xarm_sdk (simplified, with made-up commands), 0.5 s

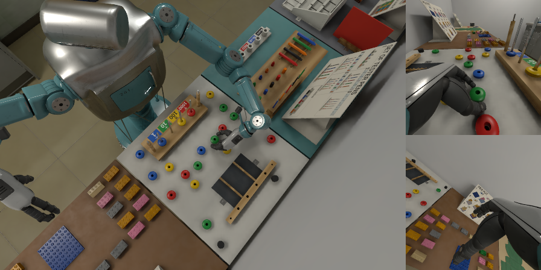R 393 -408 1218, 0 0 -100, 100 0 0, 96, tips 15 -12 123, 21 106 124, 4 106 125. L 524 125 834, -60 -23 -77, -36 93 0, 28, tips 15 -17 124, 15 -76 125, 7 -44 74. Base. Camera 709 -135 1882, -22 21 -95, 68 73 1
right.set_servo_cartesian([393.5, -408.3, 1217.7, -180.0, 0.0, 90.0])
right.set_gripper_position(850)
right.move_thumb(15.0, -12.0, 123.1)
right.move_index(21.2, 105.6, 124.3)
right.move_middle(4.0, 106.3, 125.3)
left.set_servo_cartesian([523.6, 125.2, 834.0, 179.9, -39.9, -158.6])
left.set_gripper_position(246)
left.move_thumb(15.3, -17.2, 124.0)
left.move_index(15.1, -76.3, 125.5)
left.move_middle(6.6, -43.5, 74.0)
base.move(0.0, 0.0, 0.0)

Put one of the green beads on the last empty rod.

right.set_servo_cartesian([393.6, -408.2, 1217.6, -179.9, 0.0, 90.0])
left.set_servo_cartesian([523.6, 125.2, 833.2, 179.8, -39.9, -158.3])
left.set_gripper_position(169)
left.move_thumb(15.4, -22.2, 124.0)
left.move_index(15.4, -68.8, 125.6)
left.move_middle(6.6, -43.6, 73.5)
base.move(-0.1, 0.0, 0.0)
